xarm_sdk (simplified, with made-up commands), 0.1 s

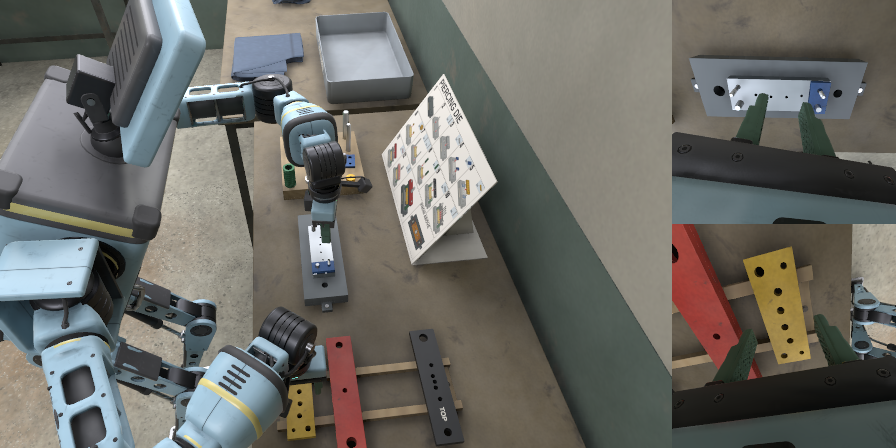R 405 -340 886, 0 0 -100, -100 0 0, 66. L 497 3 938, 1 0 -100, -20 -98 0, 36. Base. Camera 446 -709 1757, 7 66 -75, 99 -11 -1
right.set_servo_cartesian([405.2, -339.7, 885.7, 179.9, 0.1, -89.9])
right.set_gripper_position(509)
left.set_servo_cartesian([497.0, 2.7, 937.8, -179.8, -0.5, -11.8])
left.set_gripper_position(278)
base.move(0.0, 0.0, 0.0)

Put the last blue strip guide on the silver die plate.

right.set_servo_cartesian([405.3, -339.5, 886.1, 179.9, 0.0, -89.9])
left.set_servo_cartesian([515.0, 65.2, 934.8, -179.8, -0.5, -27.8])
